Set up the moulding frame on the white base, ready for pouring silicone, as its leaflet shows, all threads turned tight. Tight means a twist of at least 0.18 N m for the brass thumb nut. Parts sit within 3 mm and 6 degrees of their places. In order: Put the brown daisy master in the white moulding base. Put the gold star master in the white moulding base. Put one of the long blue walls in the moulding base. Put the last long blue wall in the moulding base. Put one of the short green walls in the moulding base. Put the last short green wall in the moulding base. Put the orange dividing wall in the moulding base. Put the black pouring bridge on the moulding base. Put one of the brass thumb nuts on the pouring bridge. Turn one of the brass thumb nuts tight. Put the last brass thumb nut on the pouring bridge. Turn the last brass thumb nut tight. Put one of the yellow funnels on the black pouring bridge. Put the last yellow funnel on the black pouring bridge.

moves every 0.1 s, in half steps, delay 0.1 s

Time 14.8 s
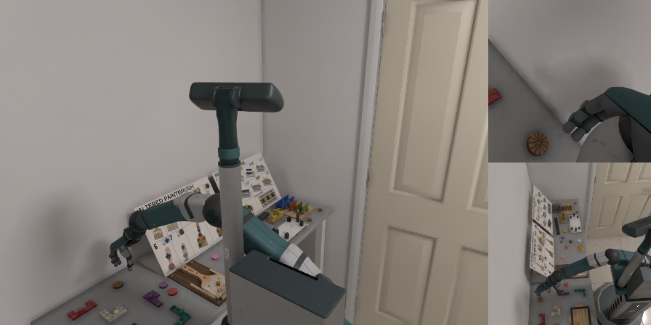C519 R376695518501600500413501549052t515513624i521580625m504580625e475619466

R470544511
R487536504
R496518501
hold
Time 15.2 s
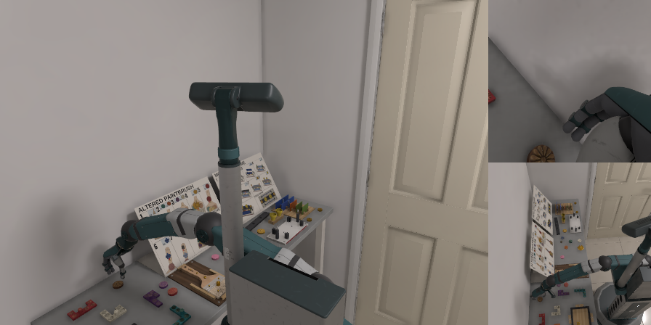C519 R370704520500600500413500549052t515513624i521580625m504580625e472628467

R501500501
hold
R500502500
R500518500
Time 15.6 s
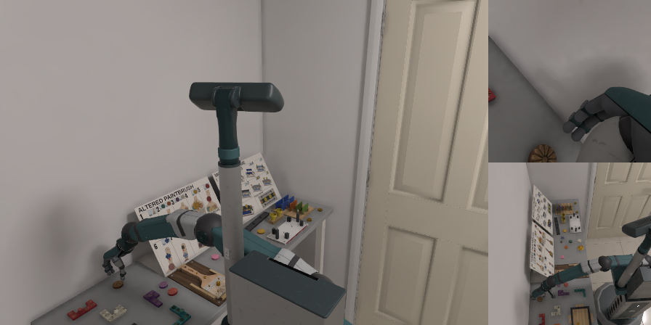C519 R370704520500600500413500549052t515513624i521580625m504580625e472628467

R500536500
R500538500
R501530499
R501522499
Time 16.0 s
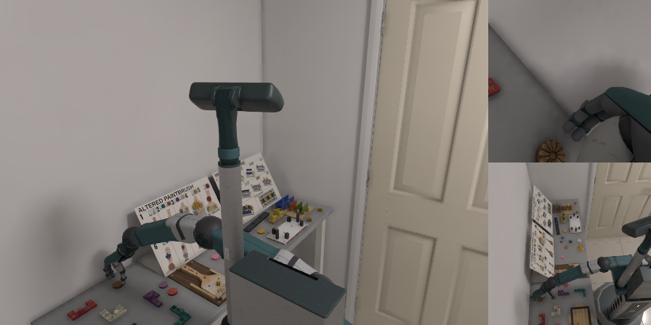C519 R370711520500600500413500549052t515513624i521580625m504580625e471631468

R500516500t500506500i500495500m500495500
R500510500
R500506500i500495500m500495500
Rt500504500i500495500m500495500
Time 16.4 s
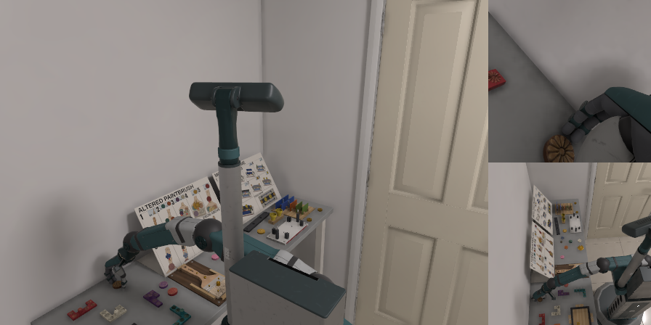C519 R370714520500600500413500549044t515518624i521576625m504576625e470633468

Ri500495500m500495500
Rt500504500i500495500m500495500
Rt500504500i500495500m500495500
Rt500505500i500495500m500495500
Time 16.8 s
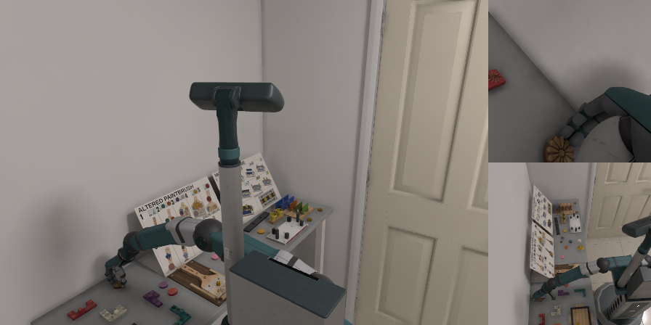C519 R370714520500600500413500549037t515519624i521571625m504570625e470633468

Rt500499500i500501500m500495500
R501502499t500505499i500498499m500499499
R504492499t500510499i500495499m500499499
R509478498t501515497i500491498m500497498
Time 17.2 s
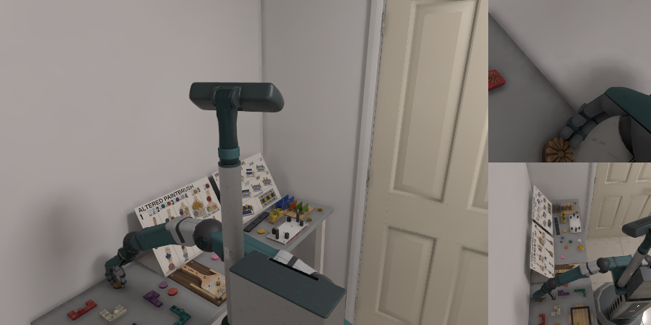C519 R370714520500600500413500549035t515519624i521570625m504568625e470632468

R527470491
R549466482t501514497i499490498m500494498
R573458473500502500500
R592454467499504499500
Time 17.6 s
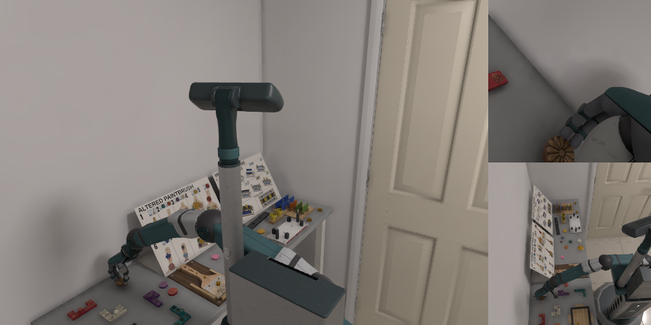C519 R378708517500600501413499549033t515521624i521569625m504568625e477616465

R604454462499504499500
R608458461499504499500
R611464461
R609468462499504499500
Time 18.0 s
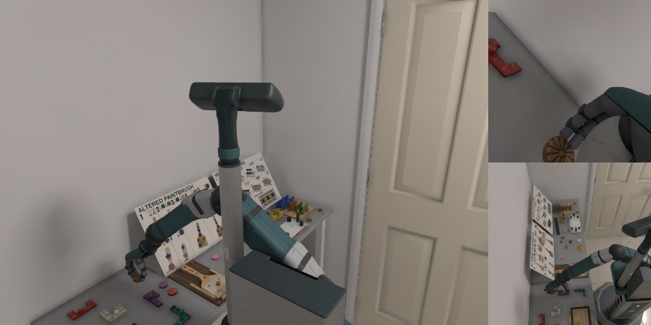C519 R400698509499600500415499552032t515521624i521569626m504568625e492594459

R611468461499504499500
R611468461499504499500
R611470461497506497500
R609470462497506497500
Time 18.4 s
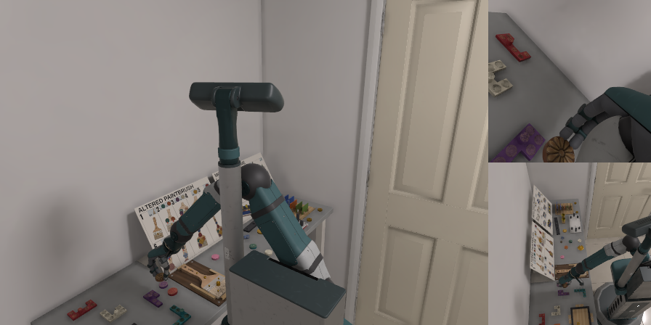C519 R424691501499600501417498555032t515521624i521569626m504568625e509580450

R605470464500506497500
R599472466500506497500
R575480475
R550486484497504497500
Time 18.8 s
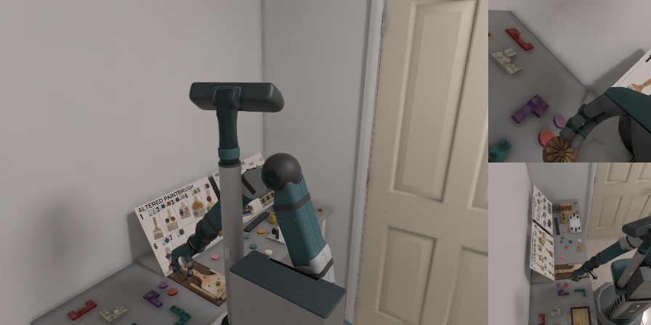C519 R446686493499600501419499559032t515521624i521569626m504568625e525573440

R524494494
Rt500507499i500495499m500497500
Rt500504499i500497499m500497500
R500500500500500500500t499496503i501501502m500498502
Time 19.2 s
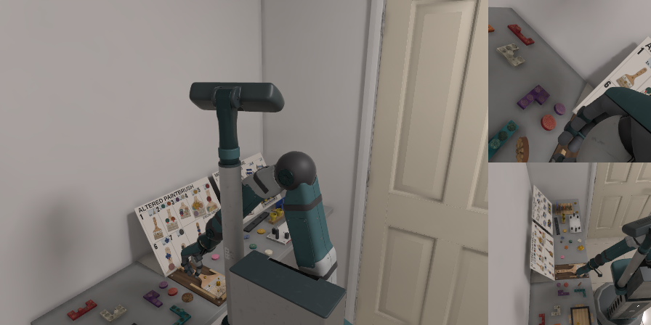C519 R450684491500600500420500560012t516534622i520559623m504562624e528573438

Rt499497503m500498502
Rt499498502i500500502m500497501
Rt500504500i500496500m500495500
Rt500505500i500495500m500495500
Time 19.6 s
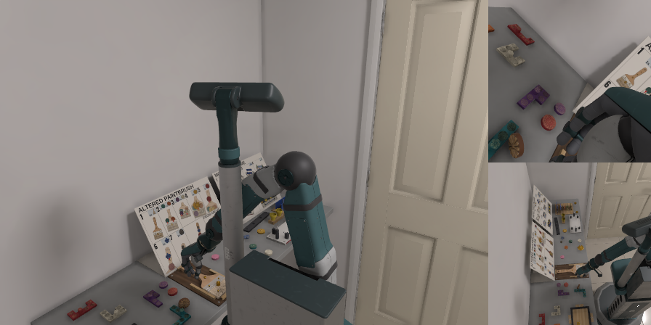C519 R450684491500600500420500560012t515533624i521560626m504559625e528573438

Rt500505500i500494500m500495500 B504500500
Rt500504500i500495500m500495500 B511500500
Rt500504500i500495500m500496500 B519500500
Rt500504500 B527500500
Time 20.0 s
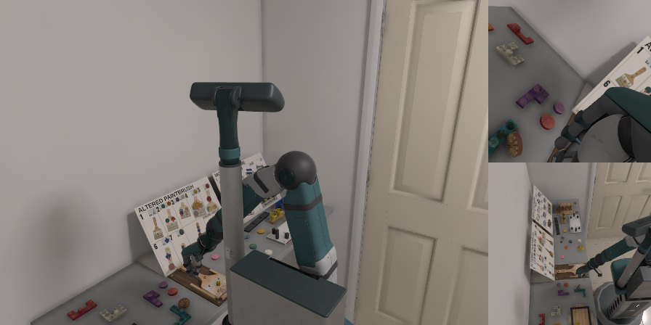C519 R451684493500600500420500560001t515538624i521554626m504553626e529573440

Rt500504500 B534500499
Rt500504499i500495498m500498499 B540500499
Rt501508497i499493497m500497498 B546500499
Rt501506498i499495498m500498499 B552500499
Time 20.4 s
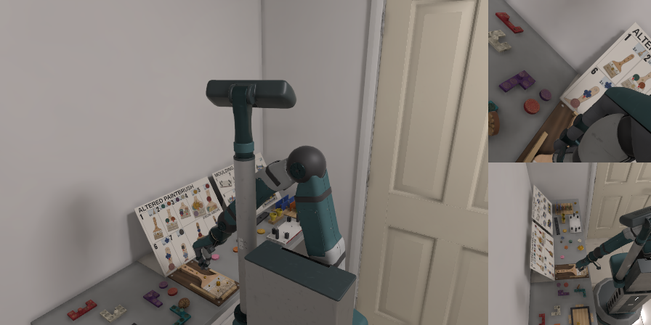C519 R460684504500600500420500560000t515541625i521551626m504550625e538573451

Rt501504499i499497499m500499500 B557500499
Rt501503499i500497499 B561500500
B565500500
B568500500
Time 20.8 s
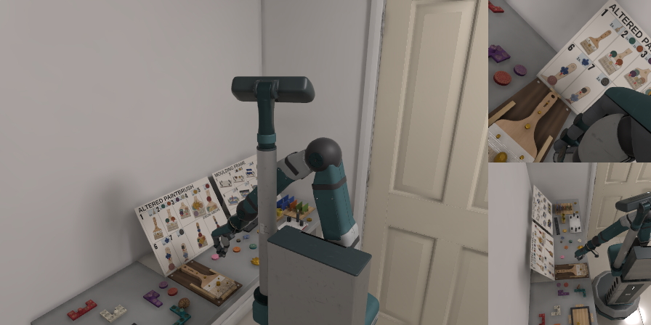C519 R478684525500600500420500560000t515541624i521551626m504549625e558573475

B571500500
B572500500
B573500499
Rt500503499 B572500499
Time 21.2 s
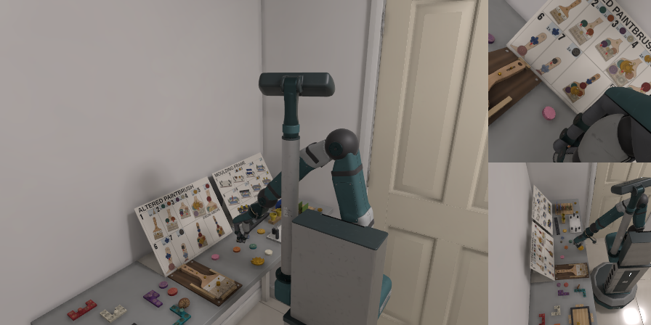C519 R497684549500600500420500560000t515541624i521551626m504549625e578573499

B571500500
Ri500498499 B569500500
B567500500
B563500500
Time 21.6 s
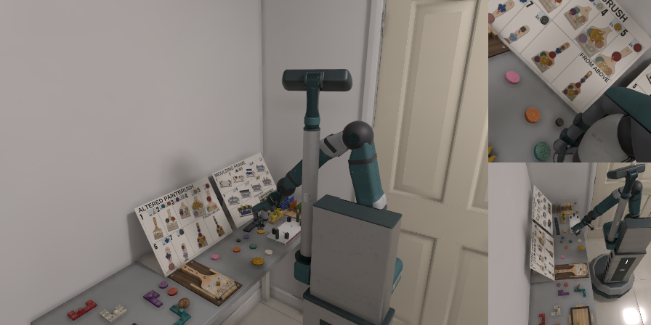C519 R517684573500600500420500560000t515541624i522551625m504549625e597573522

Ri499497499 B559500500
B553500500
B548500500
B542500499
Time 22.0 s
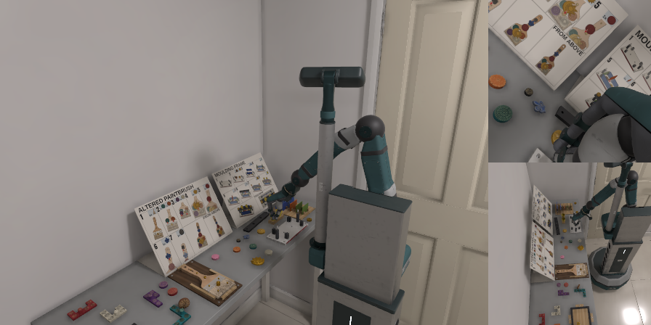C519 R532684592500600500420500560000t515541624i521551626m504549625e611573541

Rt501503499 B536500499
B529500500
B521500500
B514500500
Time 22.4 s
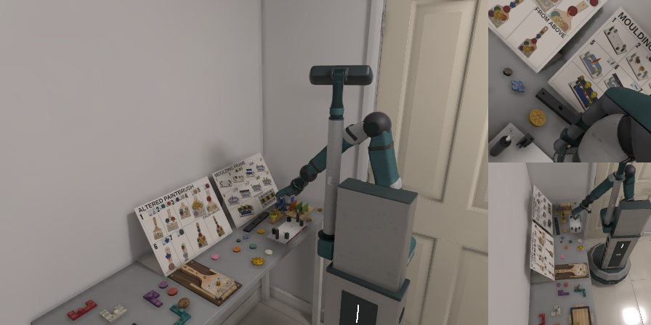C519 R542684604500600500420500560000t515541624i521551626m504549625e620573551

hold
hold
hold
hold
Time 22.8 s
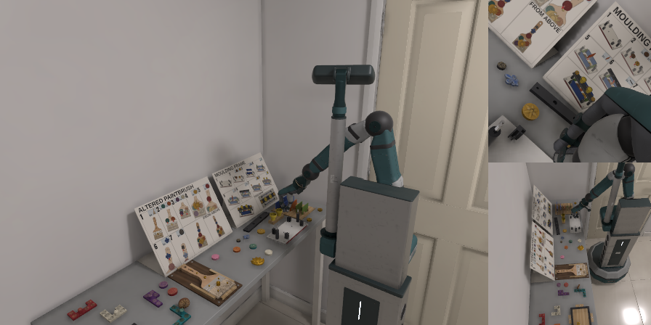C519 R543684606500600500420500560000t515541624i521551626m504549625e621573552

hold
R496524496500498500500
R489550488500496500500
R484580482500494500500
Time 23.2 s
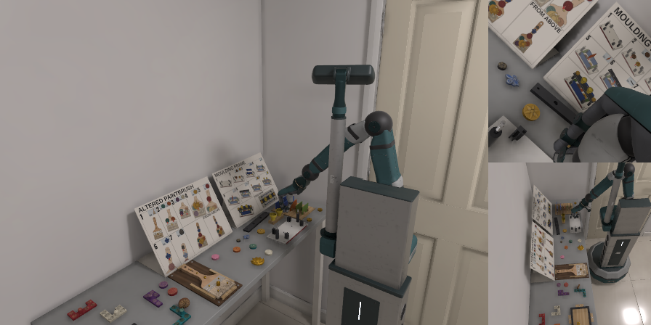C519 R543688605500600500420500559000t515541624i521551626m504549625e617574555

R484596479500494500500
R488584484500494500500
R493558490
R497528494
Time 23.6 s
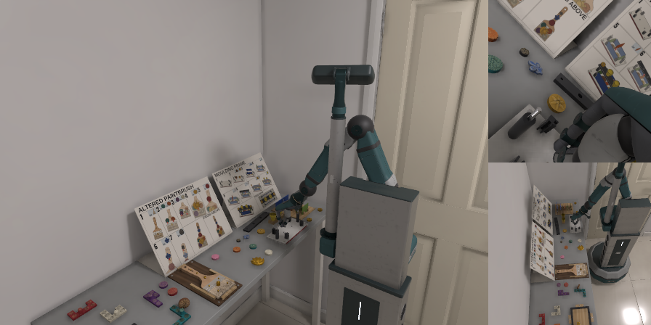C519 R540706602501600500417501556000t515541624i521551626m504549625e604579562

R500508497
hold
hold
R499484501i500498499m500500499
